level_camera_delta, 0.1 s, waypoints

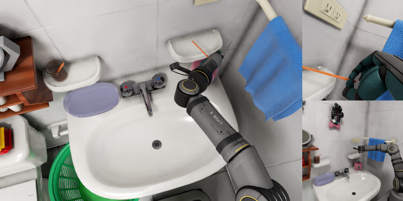R 193 690 428, 13 77 63, 78 -47 41, 0, tips 15 30 90, 16 43 92, 5 37 56. Camera 966, -1 93 37, 100 1 0

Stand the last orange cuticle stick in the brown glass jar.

R398466475511460461500t500503499i500497498m500500500
